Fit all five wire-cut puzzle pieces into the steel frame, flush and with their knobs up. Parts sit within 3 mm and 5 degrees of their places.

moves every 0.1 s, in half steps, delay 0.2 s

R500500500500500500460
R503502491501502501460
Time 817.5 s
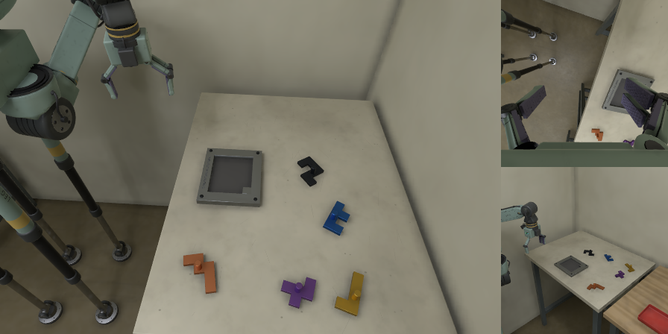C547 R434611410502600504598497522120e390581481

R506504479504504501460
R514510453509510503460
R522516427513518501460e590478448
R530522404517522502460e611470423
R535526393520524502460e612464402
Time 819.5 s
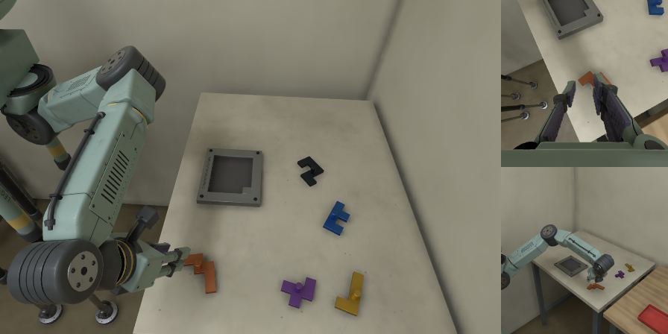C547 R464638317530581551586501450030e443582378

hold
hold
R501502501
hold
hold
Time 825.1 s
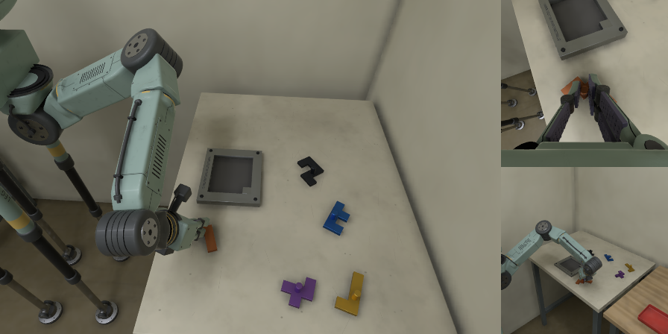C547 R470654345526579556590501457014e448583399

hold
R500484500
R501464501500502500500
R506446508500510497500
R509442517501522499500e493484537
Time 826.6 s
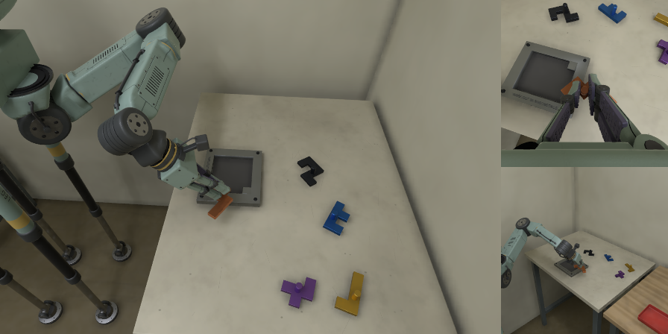C547 R482641364560579511519500402013e442590444

R525498546501566499500e431572605
R525500546501566499500e433578588
R524506545500566500500e440580570
R521514542500562500500
R518522533501550499500
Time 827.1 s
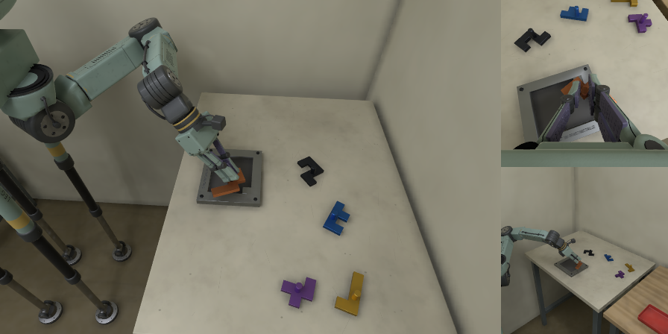C547 R489641377556579474458501409013e425607474

R512526522501534499500
R506524511501518499500
R500518506500506500500
R499508501
hold
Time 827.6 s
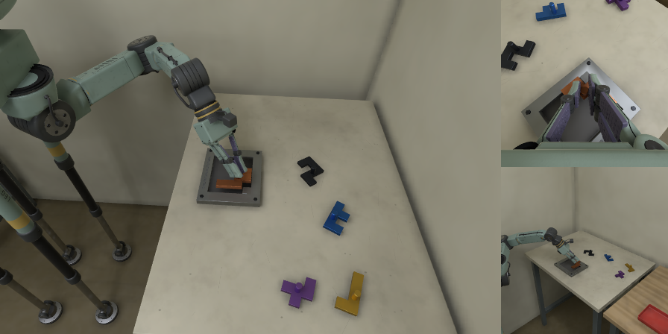C547 R492647383545579457430501428013e417623482

hold
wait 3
R499500499
R500504497
R500506494
R500508497
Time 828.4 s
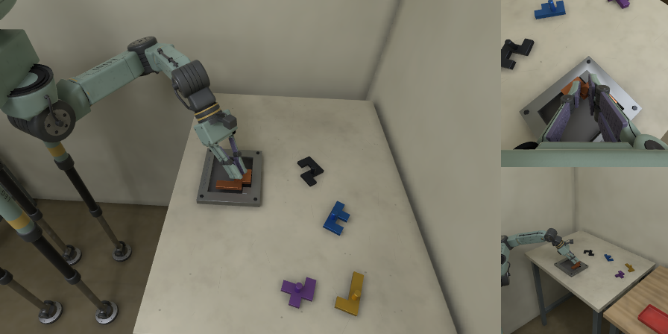C547 R492648383545579457430501428013e417624482

R500510500
R500510500
R503508497
R503506497e503496497
R500506500
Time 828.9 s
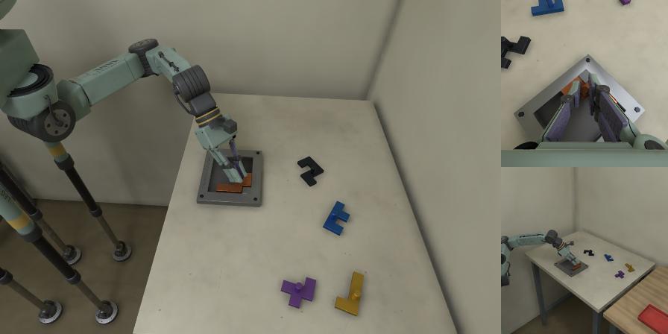C547 R492651382545579457430501428013e417626482

R499502501500500500500
R500500500
hold
R500500500
R500502500500500500517
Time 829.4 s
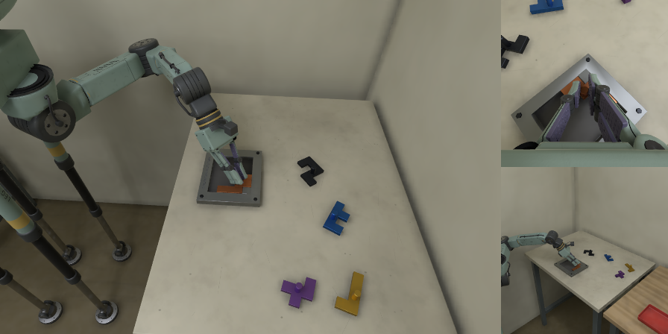C547 R492652382544579457430501428013e417626482

hold
hold
hold
hold
hold
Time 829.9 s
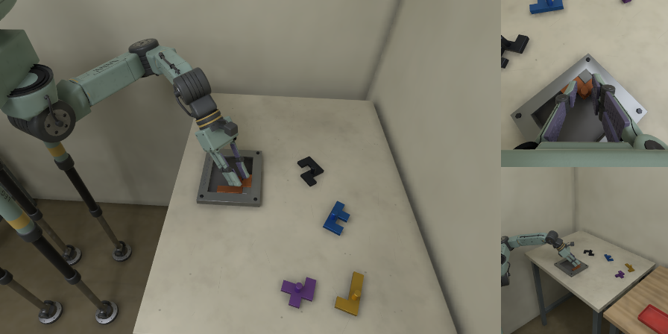C547 R492652382545579457430501428029e417626482

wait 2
R500486500
R501472499
R508458488
R522454474500498500500
R544466448499496499500e555464456
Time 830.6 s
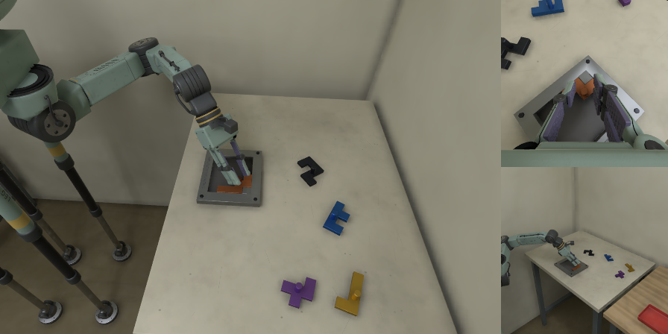C547 R492650382544579457430501428030e418624481

R562484426497496497500e569472441
R572496409497494497500e580478424
R579498402496494496500e580486416
R583500397497494494500e575488409
R583500397497492494500e569494403
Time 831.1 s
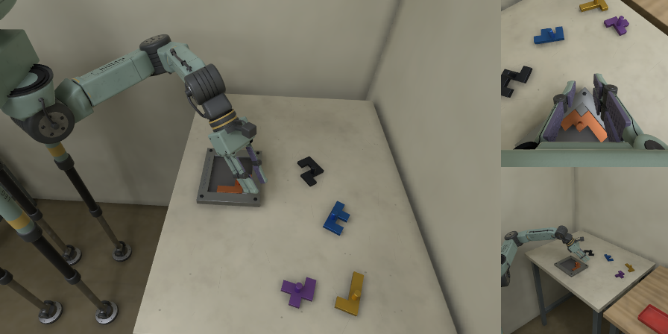C547 R505643367546578458433500426030e433617469

R582500399496492496500e564494395
R583502397496492496500e555496392
R583504400496492493500e548500388
R583506400496494493500e541504384
R578510406497494494500e531506386
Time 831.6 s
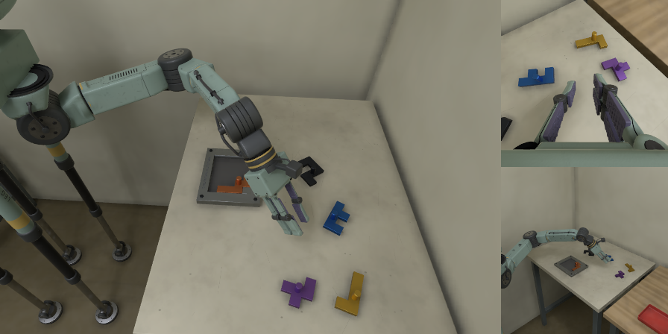C547 R527643340551576459437499422030e451614441

R568514416497494494500e522506392
R552514436497494494500
R534510461
R516504483
hold
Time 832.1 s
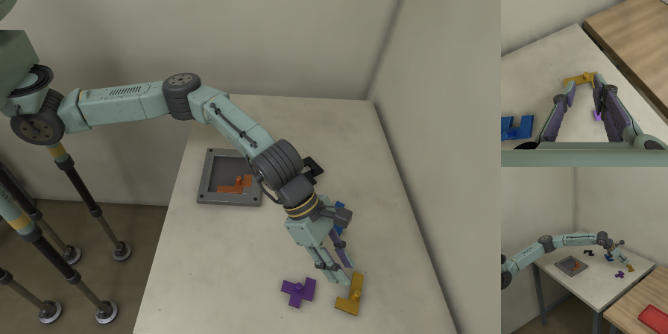C547 R546645316555573460441499419030e458616413

hold
hold
hold
hold
hold
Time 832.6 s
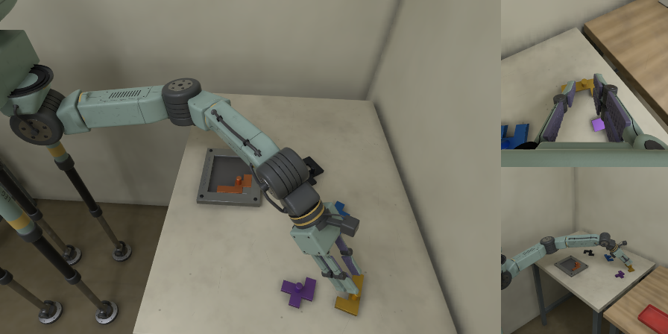C547 R548646314556572460442500419030e459616410

R510514495
R518526490
R522534485
R521530484
R517522488
R511516491
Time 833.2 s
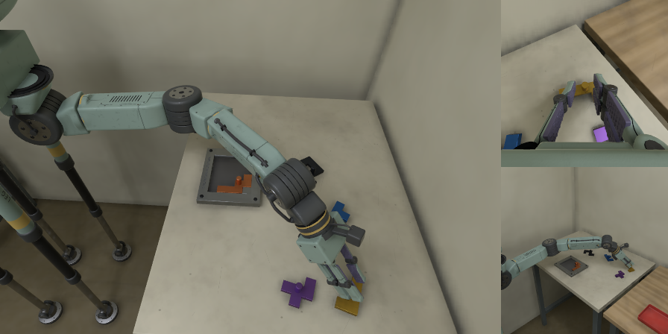C547 R551651312556572460442500419030e459619406

R507510496
hold
hold
hold
R500498500500500500470
hold
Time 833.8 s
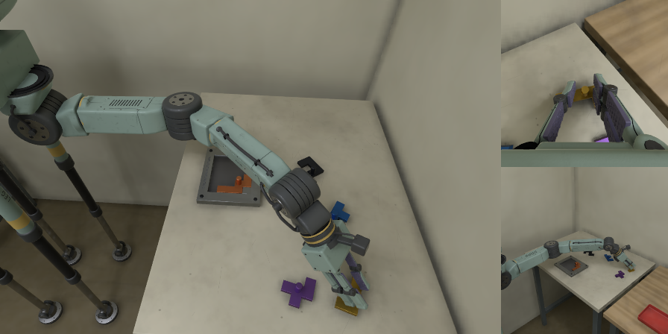C547 R553654310556572460442500419030e459621402

hold
hold
hold
hold
hold
